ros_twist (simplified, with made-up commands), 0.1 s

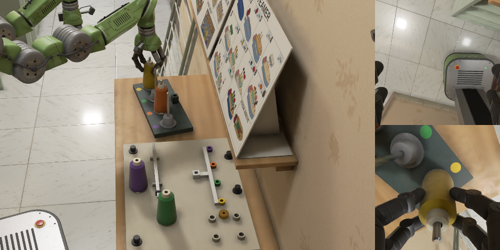R 647 61 111, 6 5 -100, -71 71 -1, 27, tips 19 -21 146, 18 22 146, -18 21 146, -18 -20 145. L 427 310 127, 0 0 -100, 0 -100 0, 126, tips 18 74 147, 18 -74 147, -18 -74 147, -18 74 147. Base. Camera 123 -1537 1144, 31 73 -61, 92 -38 1

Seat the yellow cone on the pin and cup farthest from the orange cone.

right_twist: {linear: {x: 0.000, y: 0.000, z: 0.000}, angular: {x: 0.00, y: 0.00, z: 0.00}}
right_gripper: {position: 0.029}
right_thumb: {thumb_x: 0.001, thumb_y: -0.010, thumb_z: 0.000}
right_index: {index_x: 0.000, index_y: 0.011, index_z: 0.001}
right_middle: {middle_x: 0.000, middle_y: 0.011, middle_z: 0.001}
right_ring: {ring_x: 0.000, ring_y: -0.011, ring_z: 0.001}
left_twist: {linear: {x: 0.000, y: 0.000, z: 0.000}, angular: {x: 0.00, y: 0.00, z: 0.00}}
left_gripper: {position: 0.126}
left_thumb: {thumb_x: 0.000, thumb_y: 0.000, thumb_z: 0.000}
left_index: {index_x: 0.000, index_y: 0.000, index_z: 0.000}
left_middle: {middle_x: 0.000, middle_y: 0.000, middle_z: 0.000}
left_ring: {ring_x: 0.000, ring_y: 0.000, ring_z: 0.000}
cmd_vel: {linear: {x: 0.000, y: 0.000}, angular: {z: 0.00}}
